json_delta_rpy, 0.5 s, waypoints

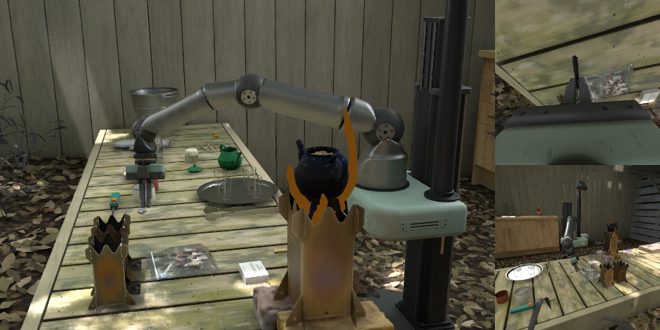R 710 -185 124, 5 30 -95, -99 17 0, 6. Base. Camera 663 1380 679, -16 -95 -28, -98 18 -2

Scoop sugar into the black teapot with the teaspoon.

{"arm": {"position": {"x": -0.3, "y": -0.6, "z": 0.4}, "rotation": {"roll": 0.1, "pitch": 0.0, "yaw": 0.0}, "grip": 0.00}, "base": {"forward": -0.6, "left": 1.1, "turn_left": 0.0}}
